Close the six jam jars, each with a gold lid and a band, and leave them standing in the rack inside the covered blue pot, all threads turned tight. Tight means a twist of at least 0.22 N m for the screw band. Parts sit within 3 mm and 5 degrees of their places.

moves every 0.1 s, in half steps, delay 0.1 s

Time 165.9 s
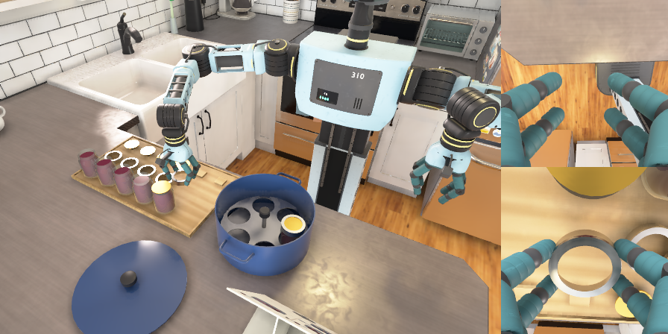C540 R445668444500600500407500537048t519469630i519532631m481533631r481468631e455605520 L611634392500600500414500552038t518527631i519473631m481473631r481527631e682595415

R483428470500386500500
R472452450500382500500
R464472433500382500500
R460488423500388500500
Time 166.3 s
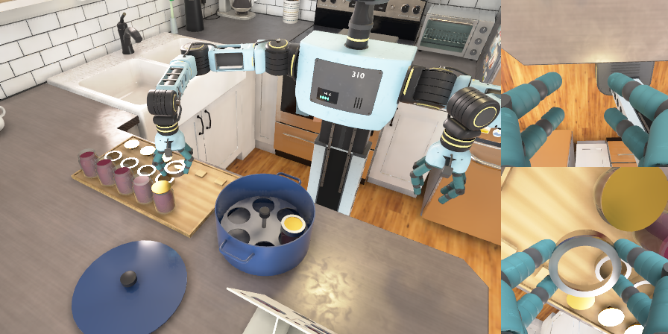C540 R441657437501600500406501467048t519469630i519532631m481533631r481468631e454603513 L611634392500600500414500552038t518527631i519473631m481473631r481527631e682595415

R460496425500396502500
R469500440500414502500
R477504457498434502500
R488504477498460502500
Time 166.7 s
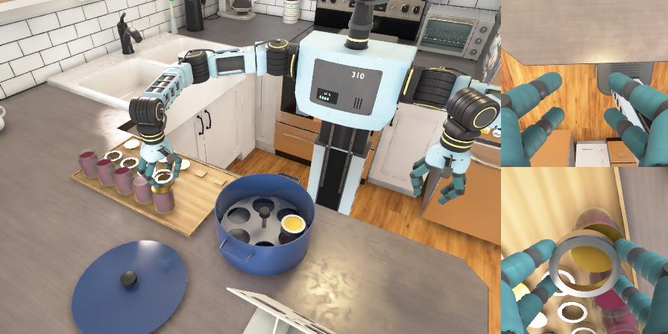C540 R435657426501600501435501424048t519469630i519532631m481533631r481468631e456603500 L611634392500600500414500552038t518527631i519473631m481473631r481527631e682595415

R495502491
hold
hold
hold
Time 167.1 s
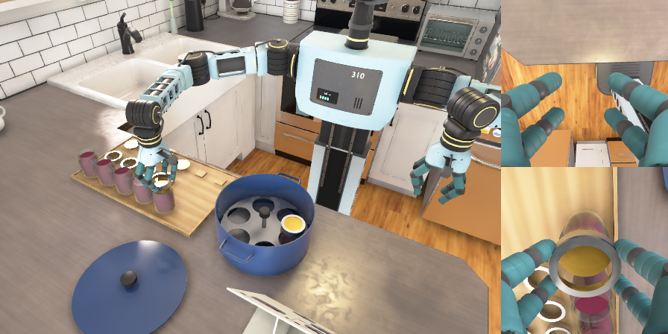C540 R435657425500600500442500419048t519469630i519532631m481533631r481468631e456603499 L611634392500600500414500552038t518527631i519473631m481473631r481527631e682595415

R500500502
R500506502500492500500
R501514504500484500500
R503522504500476500500
R503524504498474500500
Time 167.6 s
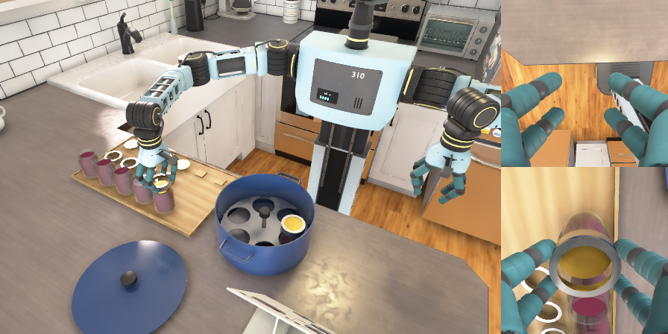C540 R435659425500600500448500415048t519469630i519532631m481533631r481468631e456604499 L611634392500600500414500552038t518527631i519473631m481473631r481527631e682595415

R502522502
R500520502500498500500
R500518502500542500500
R502514502500588500500
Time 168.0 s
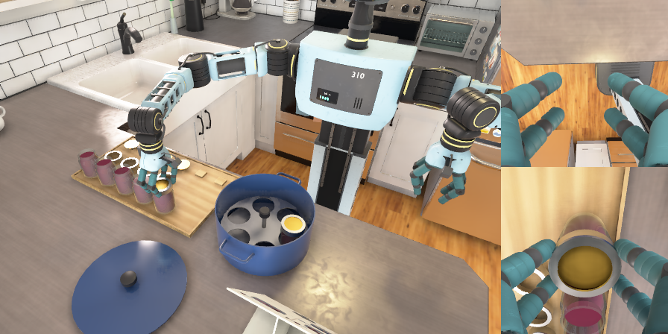C540 R435663425500600500452500412048t519469630i519532631m481532631r481468631e456605499 L611634392500600500414500552038t518527631i519473631m481473631r481527631e682595415

R502512502500622500500
R500510502500638500500
R500508502500642498500
R500508502500644498500
